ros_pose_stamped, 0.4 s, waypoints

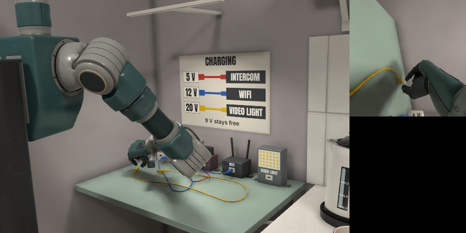R 609 45 36, 59 28 -76, -16 96 22, 4, tips 15 33 124, 16 61 126, 7 44 74, -10 40 66, -21 39 59. Base. Camera -595 -589 455, 92 36 -17, 35 -93 -5
pose: {position: {x: 0.6086, y: 0.0448, z: 0.0361}, orientation: {x: -0.040, y: 0.936, z: 0.133, w: 0.322}}
gripper: {position: 0.0043}
thumb: {thumb_x: 0.0154, thumb_y: 0.0330, thumb_z: 0.1239}
index: {index_x: 0.0156, index_y: 0.0612, index_z: 0.1256}
middle: {middle_x: 0.0066, middle_y: 0.0436, middle_z: 0.0739}
ring: {ring_x: -0.0098, ring_y: 0.0401, ring_z: 0.0658}
little: {little_x: -0.0213, little_y: 0.0392, little_z: 0.0592}
base: {forward: 0.0000, left: 0.0000, turn_left: 0.000}

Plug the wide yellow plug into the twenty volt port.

pose: {position: {x: 0.6093, y: 0.0439, z: 0.0361}, orientation: {x: -0.042, y: 0.933, z: 0.145, w: 0.327}}
gripper: {position: 0.0047}
thumb: {thumb_x: 0.0153, thumb_y: 0.0332, thumb_z: 0.1239}
index: {index_x: 0.0154, index_y: 0.0618, index_z: 0.1253}
middle: {middle_x: 0.0065, middle_y: 0.0436, middle_z: 0.0740}
ring: {ring_x: -0.0099, ring_y: 0.0408, ring_z: 0.0650}
little: {little_x: -0.0210, little_y: 0.0394, little_z: 0.0592}
base: {forward: 0.0001, left: 0.0000, turn_left: 0.000}
